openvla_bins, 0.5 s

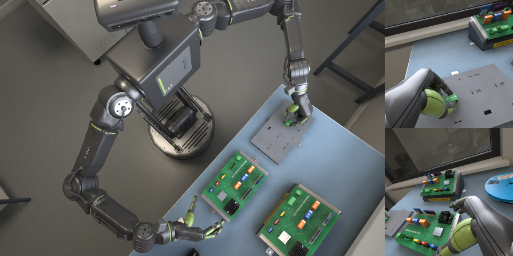R 54 285 684, 58 -48 65, 76 61 -23, 96, tips 15 -12 123, 21 106 124, 4 106 125, -13 107 122, -28 104 102. L 404 -25 827, -22 59 77, -78 -59 22, 4, tips 15 -33 125, 16 -60 126, 6 -44 74, -10 -40 66, -21 -39 59. Base. Camera 842, -6 -28 -96

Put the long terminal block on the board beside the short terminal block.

128 128 128 128 128 128 255 128 128 128 128 128 128 128 128 128 128 128 128 128 128 128 127 126 120 128 128 128 0 129 122 125 129 134 125 128 128 126 128 128 126 128 128 126 128 128 128
